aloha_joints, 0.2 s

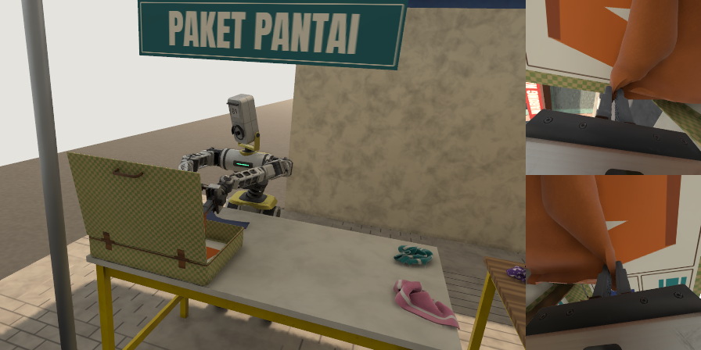R joints 95 0 -94 31 39 -35 -29, 804 -68 262, 96 1 -27, 27 0 96, 9. L joints 103 8 -116 41 50 -31 -17, 802 125 262, 96 1 -28, -28 0 -96, 7. Torso joints 324. Base. Camera 1964 747 808, -91 -31 -28, -34 94 6
[1.805, 0.144, -2.032, 0.724, 0.868, -0.533, -0.297, 0.06, 1.664, -0.004, -1.636, 0.534, 0.679, -0.613, -0.513, 0.08, 0.324, 0.000, 0.000, 0.000]

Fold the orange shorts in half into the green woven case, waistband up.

[1.791, 0.156, -2.025, 0.749, 0.902, -0.552, -0.329, 0.06, 1.646, 0.003, -1.627, 0.557, 0.699, -0.649, -0.528, 0.05, 0.324, 0.000, 0.000, 0.000]
